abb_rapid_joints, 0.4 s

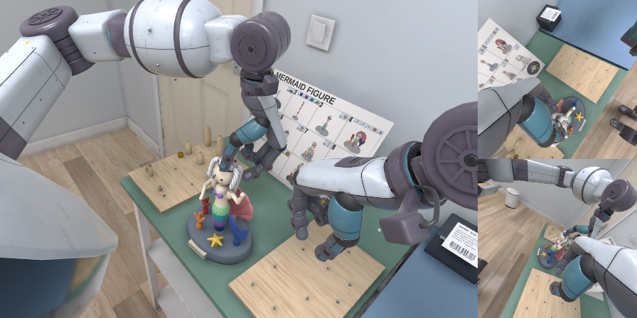R joints 149 55 -88 128 116 -62 -4, 517 -59 273, 0 -2 -100, 19 98 -2, 8, tips 21 38 153, 23 78 155, 9 54 92. L joints 143 51 -89 117 105 -96 43, 577 165 225, -51 23 -83, -76 34 56, 22, tips 21 -30 153, 22 -91 155, 9 -54 93. Torso joints 292. Camera 239 -167 609, 57 56 -60, 74 -67 8
T_ROB_R: MoveAbsJ [149.4,55.2,-88.4,128.4,116.5,-62.0,-4.4], vmax, fine, tool0;
T_ROB_R: g_MoveTo 7.5;
T_ROB_R: Set_thumb [21.3,38.4,153.0];
T_ROB_R: Set_index [23.3,78.4,155.1];
T_ROB_R: Set_middle [8.9,54.3,92.4];
T_ROB_L: MoveAbsJ [143.1,50.9,-88.5,116.5,104.9,-96.3,42.7], vmax, fine, tool0;
T_ROB_L: g_MoveTo 22.4;
T_ROB_L: Set_thumb [20.5,-29.8,152.5];
T_ROB_L: Set_index [21.9,-91.1,154.6];
T_ROB_L: Set_middle [8.7,-54.2,92.9];
Set_torso [292.2];

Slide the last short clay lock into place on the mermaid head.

T_ROB_R: g_MoveTo 7.6;
T_ROB_R: Set_thumb [21.3,38.3,153.0];
T_ROB_R: Set_index [23.2,78.5,155.1];
T_ROB_R: Set_middle [8.9,54.3,92.5];
T_ROB_L: MoveAbsJ [143.1,50.9,-88.5,116.2,104.8,-96.3,42.3], vmax, fine, tool0;
T_ROB_L: g_MoveTo 19.6;
T_ROB_L: Set_thumb [19.7,-31.8,152.1];
T_ROB_L: Set_index [21.8,-91.2,154.5];
T_ROB_L: Set_middle [8.7,-54.7,92.7];
